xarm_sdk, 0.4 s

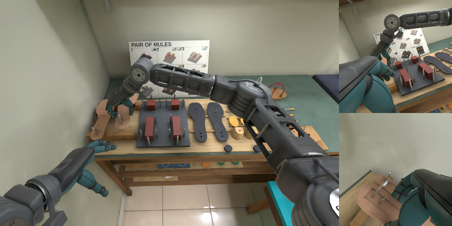R 641 -218 1020, 1 2 -100, 64 77 2, 48, tips 15 14 125, 24 78 125, 7 77 125, -10 41 57. L 438 -51 1107, -14 -39 -91, -70 69 -18, 96, tips 15 12 123, 21 -106 124, 4 -106 125, -13 -107 122. Head -46 50. Camera 213 -55 1522, 44 -46 -77, -72 -69 0
right.set_servo_cartesian([641.4, -218.4, 1020.4, 178.7, -0.2, 140.3])
right.set_gripper_position(429)
right.move_thumb(14.8, 14.1, 124.6)
right.move_index(24.1, 77.6, 125.3)
right.move_middle(6.9, 77.4, 125.2)
right.move_ring(-9.9, 41.2, 56.9)
left.set_servo_cartesian([437.8, -50.7, 1107.1, -168.5, -21.6, -139.2])
left.set_gripper_position(850)
left.move_thumb(15.0, 12.0, 123.1)
left.move_index(21.1, -105.7, 124.2)
left.move_middle(4.0, -106.2, 125.3)
left.move_ring(-12.5, -106.9, 121.5)
head.move(-46.4, 50.3)

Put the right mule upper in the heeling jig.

right.set_servo_cartesian([580.3, -279.1, 1026.2, 178.8, 2.0, 140.3])
right.set_gripper_position(296)
right.move_thumb(19.1, 60.9, 108.3)
right.move_index(21.6, 53.2, 119.3)
right.move_middle(5.0, 53.8, 117.0)
right.move_ring(-9.8, 41.3, 56.4)
left.set_servo_cartesian([437.3, -51.3, 1106.9, -168.6, -21.6, -139.2])
head.move(-46.3, 50.3)
